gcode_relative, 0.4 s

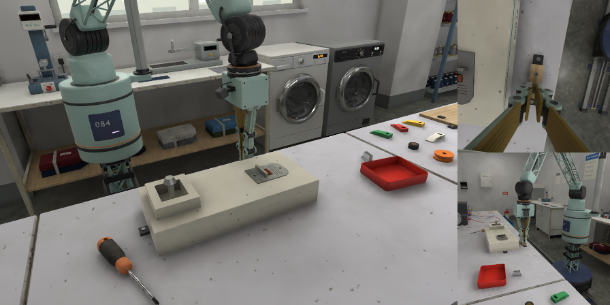R 737 345 43, 0 0 -100, -100 0 0, 7. Camera 1455 -29 461, -82 36 -45, 43 90 -5

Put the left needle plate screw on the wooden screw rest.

G91 G1 X0.2 Y0.1 Z-2.6 A0.0 B0.0 C0.0 S0.0
